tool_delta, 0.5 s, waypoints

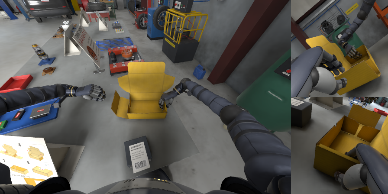R 138 579 396, -14 92 -37, -98 -17 -6, 3, tips 14 42 122, 18 60 125, 3 59 124, -13 58 121, -28 63 109. L -270 460 386, 65 76 7, -76 65 -7, 13, tips 15 -33 124, 21 -60 126, 4 -61 126, -12 -61 121, -28 -64 109. Base. Head 0 49. Camera 1410, 0 75 66, 100 0 0

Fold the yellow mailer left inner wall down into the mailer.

R497498508500502501497t507535478i502478490m501490496r500496499l500500500 L498509525503500500499t500500500i500500500m500501500r500500500l500501500 B500500500
